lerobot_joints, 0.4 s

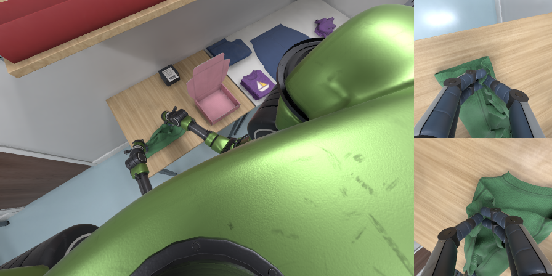R joints -19 0 87 16 -32 157, 549 -40 842, 26 10 -96, -81 -52 -27, 0, tips 0 -8 146, 12 4 147, -12 4 147. L joints -4 -15 98 18 -27 153, 491 180 831, 31 0 -95, 91 -30 30, 0, tips 0 8 146, 12 -3 147, -12 -4 146. Torso joints 732. Base. Camera 76 -29 1709, 26 -18 -95, -56 -83 0
{"right_j1.pos": -19.2, "right_j2.pos": -0.5, "right_j3.pos": 86.6, "right_j4.pos": 16.0, "right_j5.pos": -31.8, "right_j6.pos": 156.7, "right_grip.pos": 0, "right_thumb_x.pos": 0.0, "right_thumb_y.pos": -8.4, "right_thumb_z.pos": 145.9, "right_index_x.pos": 11.5, "right_index_y.pos": 4.1, "right_index_z.pos": 147.2, "right_middle_x.pos": -11.5, "right_middle_y.pos": 4.2, "right_middle_z.pos": 146.7, "left_j1.pos": -4.0, "left_j2.pos": -14.6, "left_j3.pos": 97.7, "left_j4.pos": 17.6, "left_j5.pos": -27.0, "left_j6.pos": 152.9, "left_grip.pos": 0, "left_thumb_x.pos": 0.0, "left_thumb_y.pos": 8.4, "left_thumb_z.pos": 145.7, "left_index_x.pos": 11.5, "left_index_y.pos": -3.0, "left_index_z.pos": 147.0, "left_middle_x.pos": -11.5, "left_middle_y.pos": -4.4, "left_middle_z.pos": 146.5, "t1.pos": 732.3, "forward.pos": 0.0, "left.pos": 0.0, "turn_left.pos": 0.0}

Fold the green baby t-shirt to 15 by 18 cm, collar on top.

{"right_j1.pos": -19.9, "right_j2.pos": -3.3, "right_j3.pos": 89.5, "right_j4.pos": 15.4, "right_j5.pos": -30.2, "right_j6.pos": 157.7, "right_grip.pos": 0, "right_thumb_x.pos": 0.0, "right_thumb_y.pos": 18.2, "right_thumb_z.pos": 130.1, "right_index_x.pos": 11.5, "right_index_y.pos": -17.3, "right_index_z.pos": 135.5, "right_middle_x.pos": -11.5, "right_middle_y.pos": -15.9, "right_middle_z.pos": 136.2, "left_j1.pos": -4.1, "left_j2.pos": -15.0, "left_j3.pos": 97.9, "left_j4.pos": 17.4, "left_j5.pos": -26.9, "left_j6.pos": 153.0, "left_grip.pos": 0, "left_thumb_x.pos": 0.0, "left_thumb_y.pos": -18.0, "left_thumb_z.pos": 130.2, "left_index_x.pos": 11.5, "left_index_y.pos": 18.0, "left_index_z.pos": 135.3, "left_middle_x.pos": -11.5, "left_middle_y.pos": 15.1, "left_middle_z.pos": 135.9, "t1.pos": 732.3, "forward.pos": 0.0, "left.pos": 0.0, "turn_left.pos": 0.0}
